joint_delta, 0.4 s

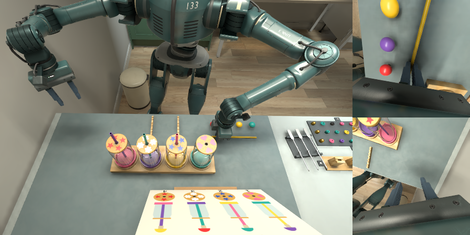R joints 77 58 -60 101 87 -99 -5, 482 -288 234, 12 13 -98, 71 -70 0, 48. L joints 91 59 -119 115 -102 65 -19, 383 267 25, 0 0 -100, 97 22 0, 7. Torso joints 416. Base. Camera 770 156 726, -52 -11 -84, -24 97 2

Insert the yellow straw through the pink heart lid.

L527524519520531522482494 B500500500
